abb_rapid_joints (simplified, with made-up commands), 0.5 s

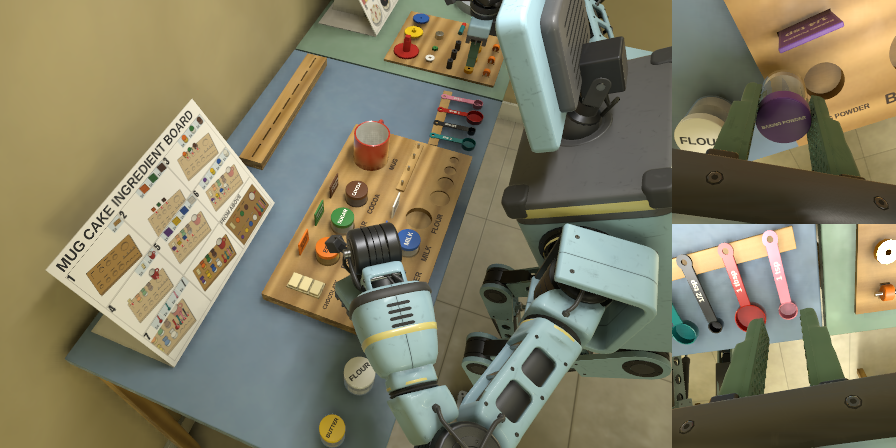R joints 123 79 -62 127 -73 112 -132, 368 -371 144, 1 0 -100, 6 -100 0, 26. L joints 123 76 -75 129 100 -102 18, 385 341 84, 0 1 -100, -60 -80 -1, 35. Torso joints 322. Base. Camera 277 747 941, 22 -54 -81, -93 -37 -1
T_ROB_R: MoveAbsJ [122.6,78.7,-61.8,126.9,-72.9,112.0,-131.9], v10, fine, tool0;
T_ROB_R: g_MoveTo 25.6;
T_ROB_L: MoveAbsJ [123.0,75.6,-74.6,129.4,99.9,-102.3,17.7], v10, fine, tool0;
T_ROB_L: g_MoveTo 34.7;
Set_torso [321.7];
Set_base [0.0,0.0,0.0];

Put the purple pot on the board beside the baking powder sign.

T_ROB_L: MoveAbsJ [121.6,72.9,-74.9,134.4,100.1,-100.5,31.5], v80, fine, tool0;
T_ROB_L: g_MoveTo 25.3;
Set_base [0.2,0.1,0.0];
